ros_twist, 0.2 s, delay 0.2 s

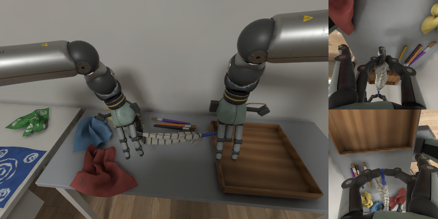R 491 -146 152, 0 0 -100, -100 0 0, 3, tips 0 -13 129, 23 78 145, 0 8 130, -23 87 141. L 503 129 110, -1 -35 -94, 100 -1 0, 0, tips 0 13 146, 23 -85 143, 0 -4 148, -23 -77 145. Base. Camera 139 8 552, 75 7 -65, 9 -100 0

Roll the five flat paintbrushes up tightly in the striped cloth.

right_twist: {linear: {x: -0.002, y: -0.026, z: 0.004}, angular: {x: 0.00, y: 0.00, z: 0.00}}
right_gripper: {position: 0.000}
right_thumb: {thumb_x: 0.000, thumb_y: 0.000, thumb_z: 0.000}
right_index: {index_x: 0.000, index_y: 0.000, index_z: 0.000}
right_middle: {middle_x: 0.000, middle_y: 0.000, middle_z: 0.000}
right_ring: {ring_x: 0.000, ring_y: 0.000, ring_z: 0.000}
left_twist: {linear: {x: 0.000, y: -0.003, z: -0.003}, angular: {x: 0.04, y: 0.01, z: 0.00}}
left_gripper: {position: 0.000}
left_thumb: {thumb_x: 0.000, thumb_y: 0.000, thumb_z: 0.000}
left_index: {index_x: 0.000, index_y: 0.000, index_z: 0.000}
left_middle: {middle_x: 0.000, middle_y: 0.000, middle_z: 0.000}
left_ring: {ring_x: 0.000, ring_y: 0.000, ring_z: 0.000}
cmd_vel: {linear: {x: 0.000, y: 0.000}, angular: {z: 0.00}}
